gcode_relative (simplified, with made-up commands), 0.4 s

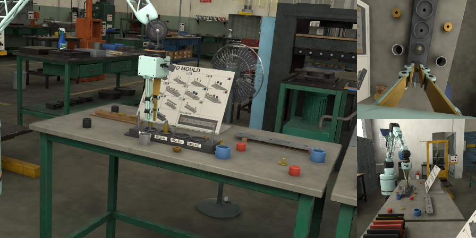R 420 -596 91, 0 0 -100, -100 0 0, 17. Base. Camera -1049 -1403 481, 88 41 -23, 44 -90 8

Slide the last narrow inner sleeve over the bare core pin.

G91 G1 X0.1 Y-0.1 Z-9.2 A0.0 B0.0 C0.0 S9.5
